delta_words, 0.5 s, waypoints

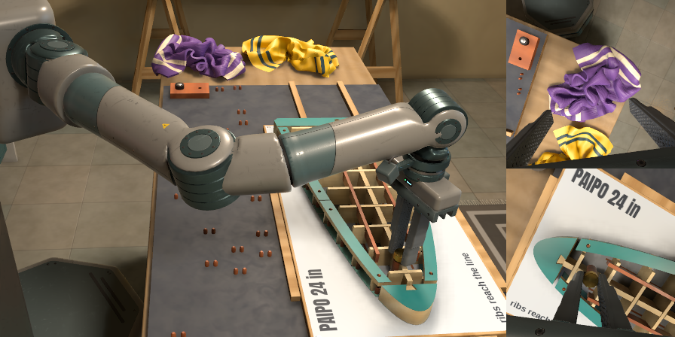R 281 660 738, 0 100 0, -44 0 90, 24. L -133 514 1677, 0 100 0, -58 0 81, 128. Base. Camera 1620, 2 56 83, 100 -4 0

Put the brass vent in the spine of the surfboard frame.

R down 1 ccw 1 open 15 L left 1 away 1 tipaway 0 B500500500
